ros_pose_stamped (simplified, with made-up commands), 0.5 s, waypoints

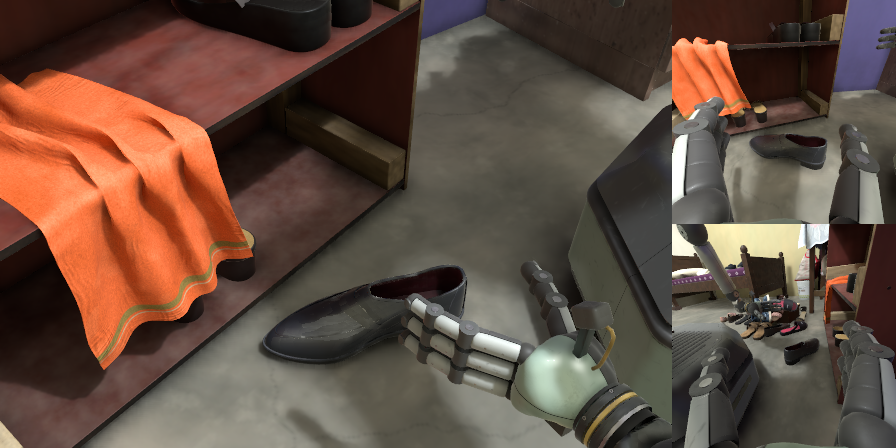R 435 -56 329, -23 97 -7, 97 23 -4, 126, tips 0 -75 145, 23 74 147, 0 74 147, -23 74 147. L 253 398 235, 96 -28 -7, -29 -95 -12, 126, tips 0 76 145, 23 -74 147, 0 -74 147, -23 -74 147. Camera 76 804 750, 47 -54 -70, -75 -66 0
right_pose: {position: {x: 0.4347, y: -0.0563, z: 0.3289}, orientation: {x: -0.464, y: -0.566, z: -0.413, w: 0.543}}
right_gripper: {position: 0.1261}
right_thumb: {thumb_x: 0.0000, thumb_y: -0.0753, thumb_z: 0.1451}
right_index: {index_x: 0.0230, index_y: 0.0736, index_z: 0.1468}
right_middle: {middle_x: 0.0000, middle_y: 0.0736, middle_z: 0.1468}
right_ring: {ring_x: -0.0230, ring_y: 0.0736, ring_z: 0.1468}
left_pose: {position: {x: 0.2528, y: 0.3981, z: 0.2355}, orientation: {x: 0.717, y: -0.147, z: 0.679, w: 0.055}}
left_gripper: {position: 0.1261}
left_thumb: {thumb_x: 0.0000, thumb_y: 0.0758, thumb_z: 0.1448}
left_index: {index_x: 0.0230, index_y: -0.0741, index_z: 0.1465}
left_middle: {middle_x: 0.0000, middle_y: -0.0741, middle_z: 0.1465}
left_ring: {ring_x: -0.0230, ring_y: -0.0741, ring_z: 0.1465}

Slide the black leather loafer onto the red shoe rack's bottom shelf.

right_pose: {position: {x: 0.4344, y: -0.0560, z: 0.3112}, orientation: {x: -0.464, y: -0.566, z: -0.413, w: 0.543}}
left_pose: {position: {x: 0.2528, y: 0.3985, z: 0.2176}, orientation: {x: 0.717, y: -0.147, z: 0.679, w: 0.055}}
